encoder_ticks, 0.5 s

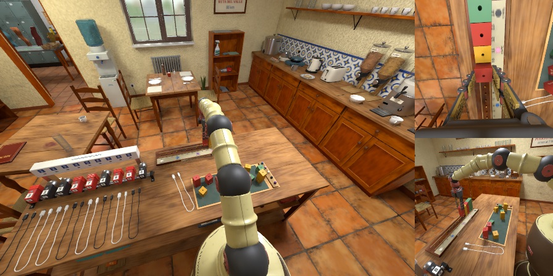R joints 28 54 14 45 0 68 -94, 744 -379 159, -1 0 -100, -92 40 1, 39. Torso joints 250. Base. Camera 47 135 947, 57 -45 -69, -61 -79 0
2367,2662,2203,2554,2049,2821,974,39,250,0,0,2048

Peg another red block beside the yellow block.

2367,2663,2207,2556,2049,2811,975,0,250,0,0,2048
